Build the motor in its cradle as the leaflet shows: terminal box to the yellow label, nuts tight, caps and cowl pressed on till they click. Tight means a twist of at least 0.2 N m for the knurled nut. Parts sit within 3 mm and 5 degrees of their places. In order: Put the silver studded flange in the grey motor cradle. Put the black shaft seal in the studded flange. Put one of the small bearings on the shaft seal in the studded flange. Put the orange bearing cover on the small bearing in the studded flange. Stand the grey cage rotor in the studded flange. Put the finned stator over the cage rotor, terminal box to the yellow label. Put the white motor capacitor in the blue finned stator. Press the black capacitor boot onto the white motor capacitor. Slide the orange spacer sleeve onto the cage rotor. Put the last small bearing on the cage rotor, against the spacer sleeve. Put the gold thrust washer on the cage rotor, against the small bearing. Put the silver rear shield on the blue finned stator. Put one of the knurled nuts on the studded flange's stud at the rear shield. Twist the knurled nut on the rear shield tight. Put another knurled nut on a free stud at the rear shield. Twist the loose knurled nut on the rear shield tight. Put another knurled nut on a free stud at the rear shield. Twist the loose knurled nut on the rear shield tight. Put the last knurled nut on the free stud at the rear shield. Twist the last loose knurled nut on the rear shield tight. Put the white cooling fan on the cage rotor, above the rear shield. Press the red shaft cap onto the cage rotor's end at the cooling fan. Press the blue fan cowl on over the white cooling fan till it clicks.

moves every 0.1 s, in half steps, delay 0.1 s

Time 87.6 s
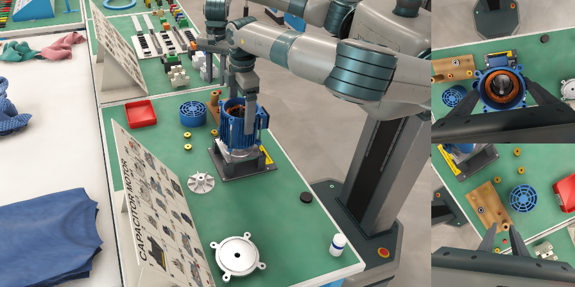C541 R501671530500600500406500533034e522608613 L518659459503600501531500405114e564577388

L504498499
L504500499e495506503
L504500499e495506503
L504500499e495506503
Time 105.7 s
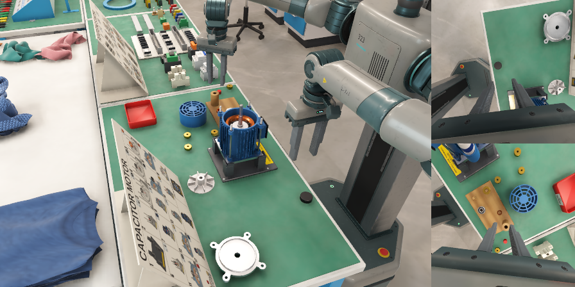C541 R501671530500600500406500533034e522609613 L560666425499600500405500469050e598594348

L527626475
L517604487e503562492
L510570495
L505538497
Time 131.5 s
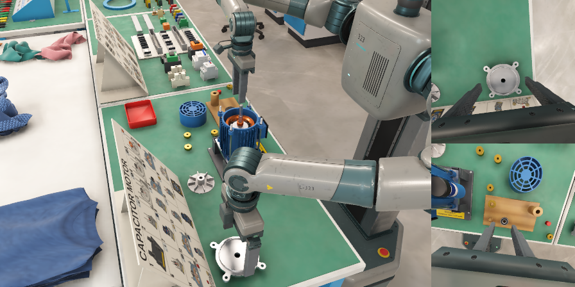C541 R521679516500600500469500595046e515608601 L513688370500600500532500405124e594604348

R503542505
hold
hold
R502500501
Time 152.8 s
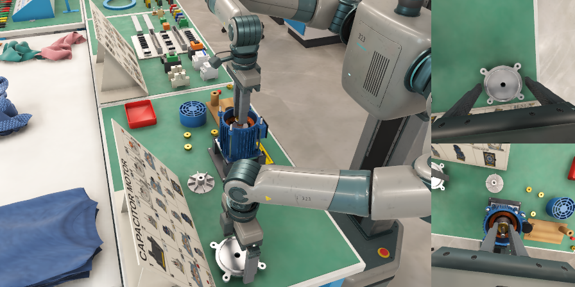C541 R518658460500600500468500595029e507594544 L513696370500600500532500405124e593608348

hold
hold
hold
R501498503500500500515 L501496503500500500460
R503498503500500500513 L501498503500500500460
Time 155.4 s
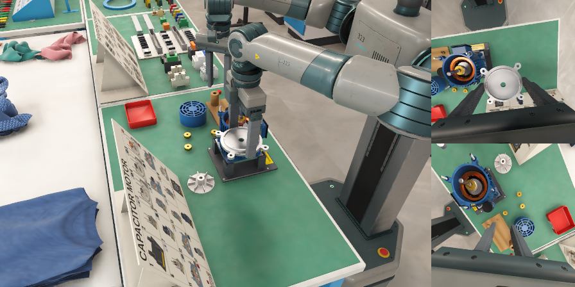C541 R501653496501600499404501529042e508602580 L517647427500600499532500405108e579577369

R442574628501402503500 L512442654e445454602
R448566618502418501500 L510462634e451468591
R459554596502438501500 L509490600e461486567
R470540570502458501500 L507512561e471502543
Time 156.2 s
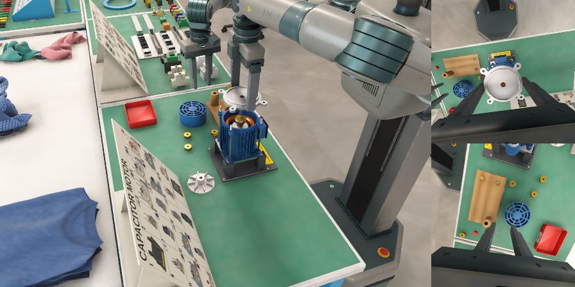C541 R487671526500600499410500457042e517615605 L519640460500600499531500405108e567568390

R504498501502500501500
hold
hold
R503496499
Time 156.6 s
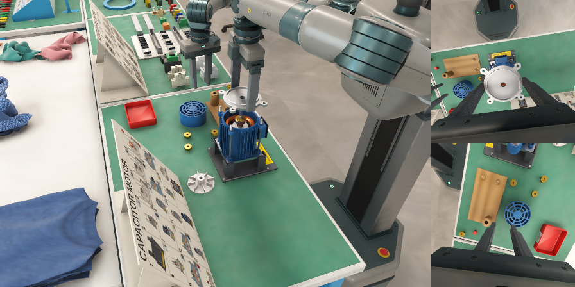C541 R487671526500600500410500456042e517615605 L519641460500600500531500405108e567569390

hold
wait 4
R503498497
R504496495 L503498497
hold
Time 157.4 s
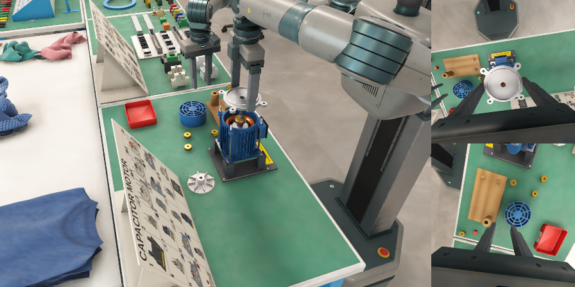C541 R487671526500600500410500456042e517615605 L519641460500600500531500405108e567569390

hold
R503498497
hold
hold
L503502499
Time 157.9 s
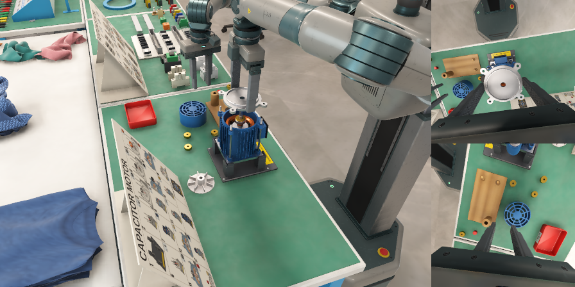C541 R488671526500600500410500456042e517615605 L519641460500600500531500405108e567569390

L503510497
L503520497
L503526499
L503532499
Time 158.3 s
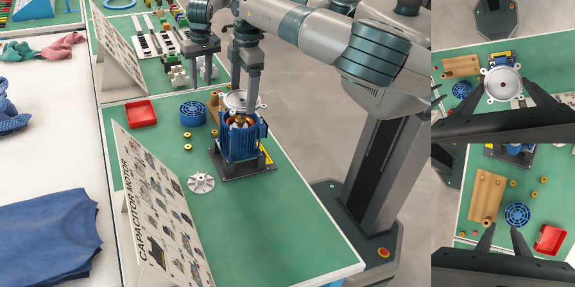C541 R488671526500600500410500456042e517615605 L519643460500600500531500405108e566569389

L503534499
L503530499
L504524499
L504514499
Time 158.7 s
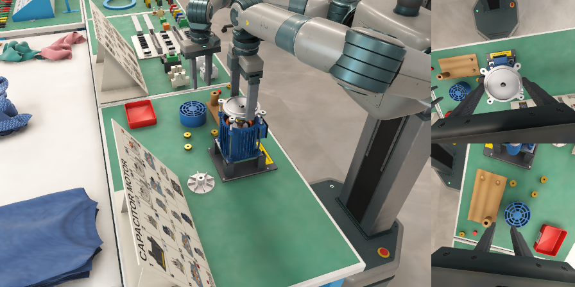C541 R488671526500600500410500456042e517615605 L519649460500600500531500405108e565572389

hold
hold
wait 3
L501498498500502500500
L501500498
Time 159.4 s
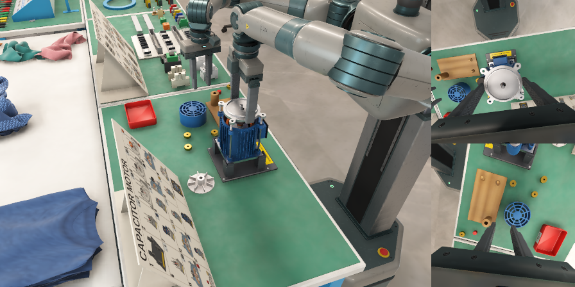C541 R488671526500600500410500456042e517615605 L519650460500600500531500405108e565574389

L501506498
L503508499
L503512499
L503512499
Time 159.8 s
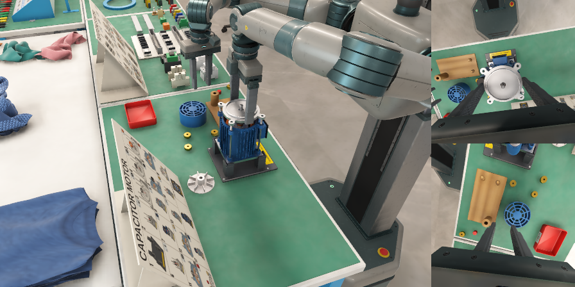C541 R488671526500600500410500456042e517615605 L518651460500600500530500405108e564574389

L503512499
L503512499
L503512499
L503512499
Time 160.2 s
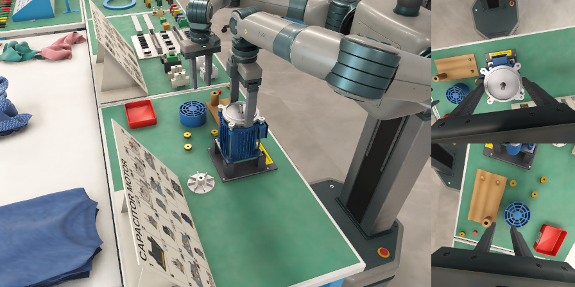C541 R488671526500600500410500456042e517615605 L518654460500600499530500405108e564576388

L503512499
L503512499e496508501
L504512499e498504499
L504510499
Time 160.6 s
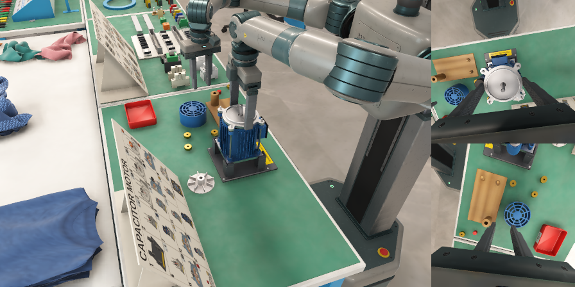C541 R488671526500600500410500456042e517615605 L518656460500600500530500405108e563577388

L503496499
hold
hold
hold
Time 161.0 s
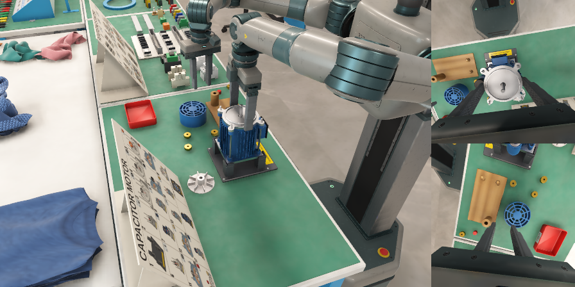C541 R488671526500600500410500456042e517615605 L518657460499600500530500405108e563576388

L504496499
hold
R503496499500500500496 L504498499500500500514
hold
hold
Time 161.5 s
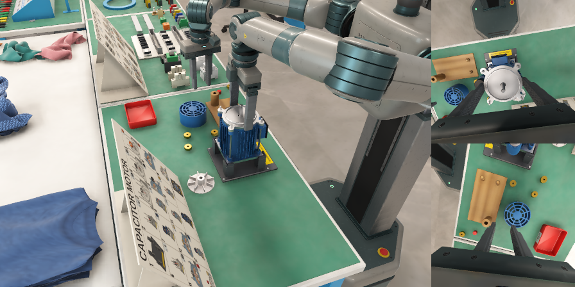C541 R488671526500600500410500456038e517615605 L518656460500600499530500405113e563576389

R503498499
hold
R506504487 L503496499
R512514470 L503492499
R523528444 L503476497
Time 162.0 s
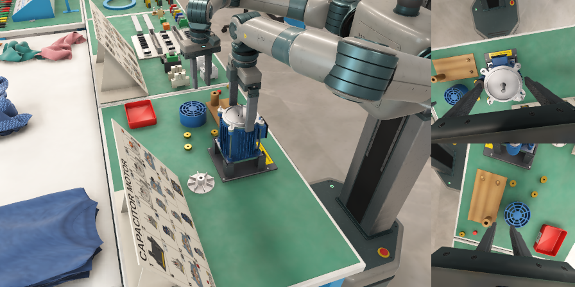C541 R488671526500600500410500456038e516615605 L518656460500600500530500405122e563576389

R529542419 L504458495
R536552398 L504436482502502501500
R543560386 L503422467502506501500
R543562384 L503424440500524500500
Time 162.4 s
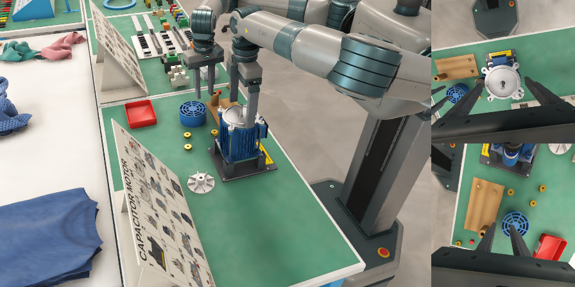C541 R491677515500600500410500456038e513618597 L518651459500600500530500405122e565574388

R542560387e470530401 L506438413500548500500
R534548406 L506464388500578500500
R527536427 L506488369500602500500
R518524451 L506510361498620499500
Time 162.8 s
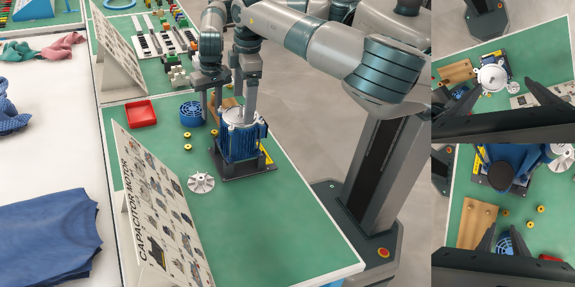C541 R497686498500600501410500456038e507622582 L519641448500600500510500400122e571573380

R511512472 L506526363498628499500
L505536371497632501500
L505540377497630501500
L506544382497630501500
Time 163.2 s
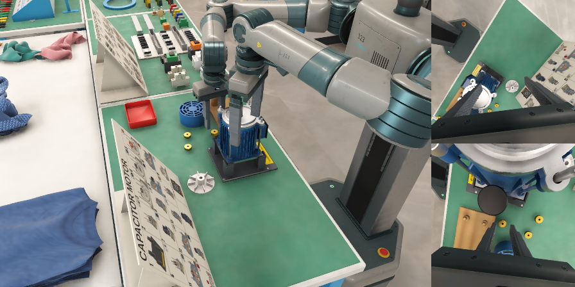C541 R499689492500600500410500456038e506624576 L519644427500600501446501416122e578584366

L506546382497628501500e546560444
L506552382497628501500e547556448
L504556381497626501500e547552453
L504562381497622501500
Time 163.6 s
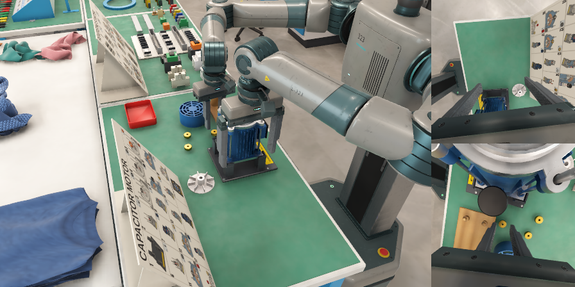C541 R499689491500600500410500456038e506624576 L519651408500600501405500470122e586594356

L505570386497610501500
R502500501 L505578396498592499500
L503572421498564499500
L503560448
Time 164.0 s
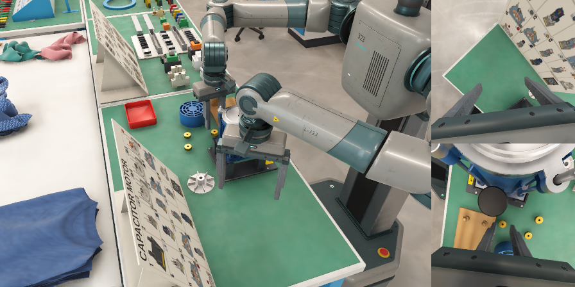C541 R499689491500600500410500456038e506624576 L519662390500600500405500530122e594603349

L502540475
L503520491499506502500
hold
L502500501
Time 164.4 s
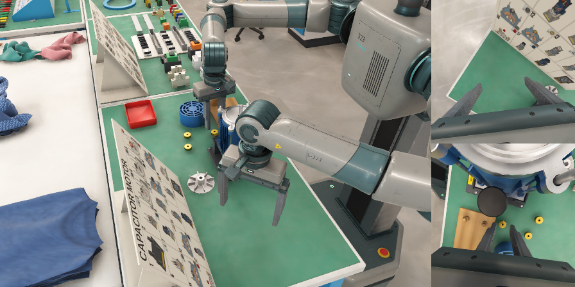C541 R499690491500600500410500456038e506624576 L520670383500600500411500545122e596608347

hold
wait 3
R501498503 L501498504
R501498504
hold
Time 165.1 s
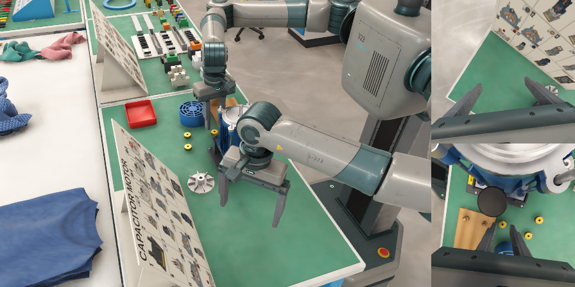C541 R499690491500600500410500456038e506624576 L520671383500600500411500545122e597608346

L501496504
hold
hold
hold
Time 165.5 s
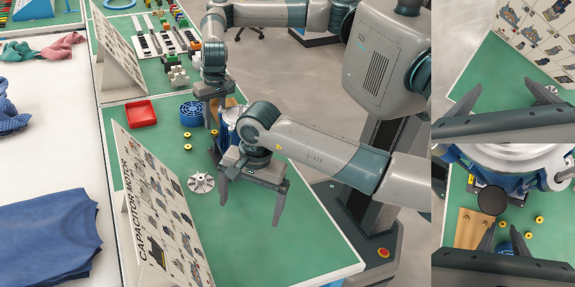C541 R499690492500600500410500456038e506624576 L519671384500600500411500545122e596608346

R504518501
R503534503
R505546504
R503542503
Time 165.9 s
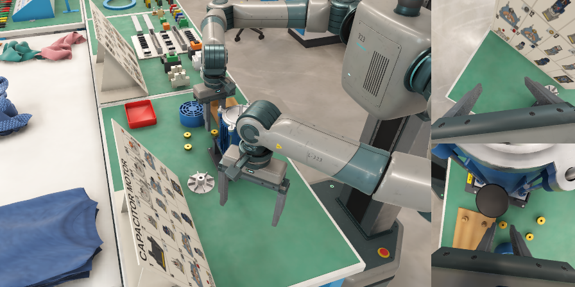C541 R499693492500600500410500456038e506625576 L519670384500600500411500545122e596608346

R501528503
L502498501
hold
hold
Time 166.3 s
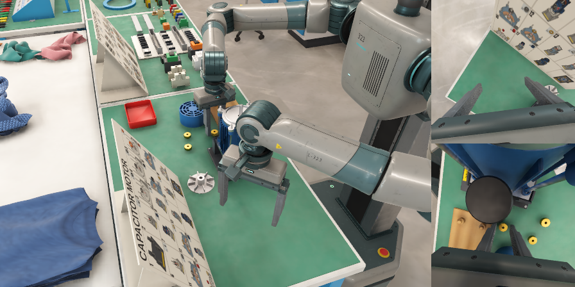C541 R499697492500600500410500456038e507629577 L519670384500600500411500545122e596608346

hold
R502498501500500500482
hold
hold
hold
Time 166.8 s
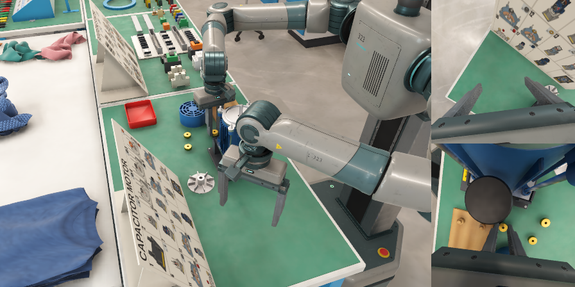C541 R499697492500600500410500456024e507629577 L519670384500600500411500545122e596608346

hold
R502496501499500502495
R502486501
R502468501
R502436501500500500500
R504398499
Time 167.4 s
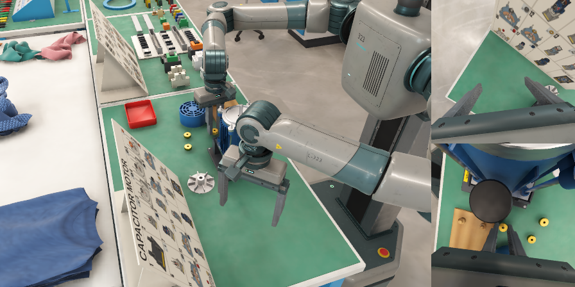C541 R499695492499600500410500456024e507628577 L519671384500600500411500545122e596608346

R509370499501488498500
R513354494500464500500
R518360491500430500500e496420480
R520374490500398500500
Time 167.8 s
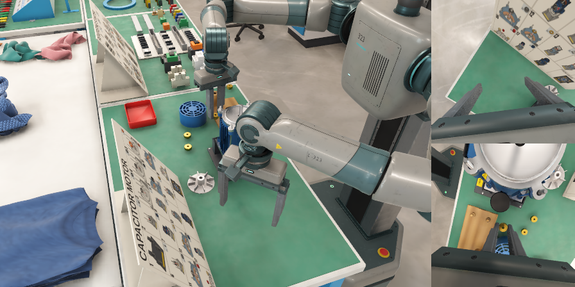C541 R500676491500600500415500448024e506619576 L519670384500600500411500545122e596608346

R523390487501372498500
R526404485501360498500e501432477
R531416483500354500500e502436475
R536424480500352500500e504430474
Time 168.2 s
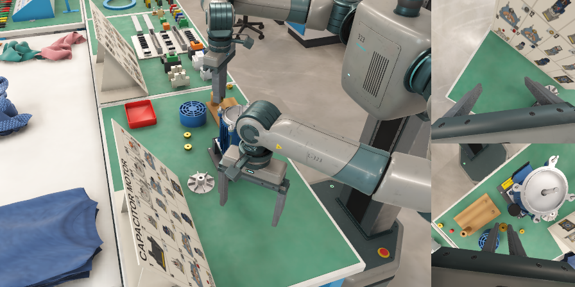C541 R503659489500600500465500406024e506608573 L519670384500600500411500545122e596608346

R544434475500350500500e504438468
R550442470500350500500e502456463
R558452465500352500500e502460456
R566460459500352500500e503458453
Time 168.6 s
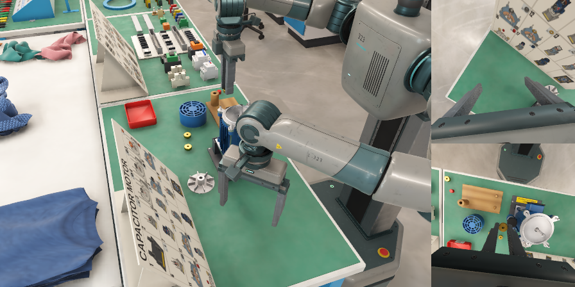C541 R510649485500600500544500410024e506598569 L519670384500600500411500545122e596608346

R572472455500358500500e502470444
R577482452501372498500e499484439
R569500458499400497500
R550516470499438497500
